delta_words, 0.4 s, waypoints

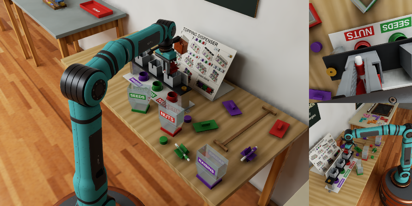R 31 782 1194, 1 100 0, -62 1 79, 15. Base. Camera 1000, -2 64 77, 100 4 0

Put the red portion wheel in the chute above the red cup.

R down 12 tipleft 1 close 15 B500500500
